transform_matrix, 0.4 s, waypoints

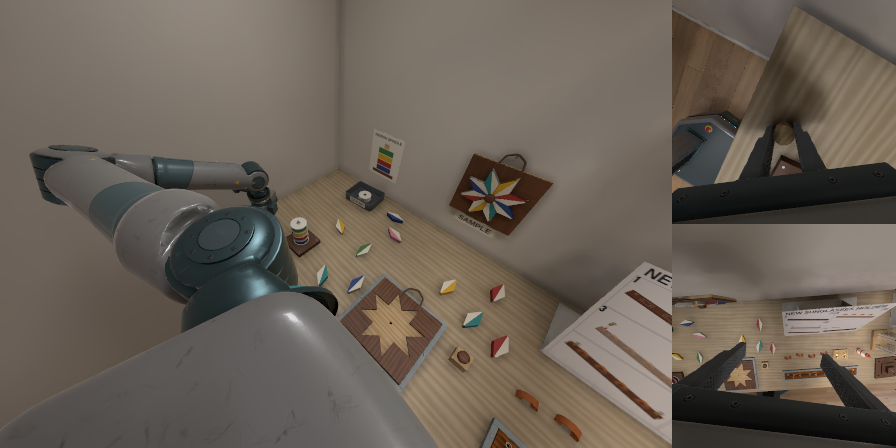R 723 -39 527, 0 0 -100, 0 -100 0, 128. L 163 673 19, 0 0 -100, 67 74 0, 33. Base. Head 60 46. Camera 94 73 658, 35 59 -72, 86 -50 0
right matrix: 1.000 0.000 -0.002 0.723 0.000 -1.000 -0.002 -0.039 -0.002 0.002 -1.000 0.527; gripper: 0.128
left matrix: -0.743 0.669 -0.003 0.163 0.669 0.743 -0.001 0.673 0.002 -0.003 -1.000 0.019; gripper: 0.033
base: 0.000 0.000 0.000
head: 1.042 0.808

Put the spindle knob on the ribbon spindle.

right matrix: 1.000 0.000 -0.001 0.723 0.000 -1.000 -0.001 -0.039 -0.001 0.001 -1.000 0.527
left matrix: -0.744 0.669 -0.002 0.164 0.669 0.744 0.000 0.673 0.002 -0.001 -1.000 0.044; gripper: 0.000
head: 1.039 0.806
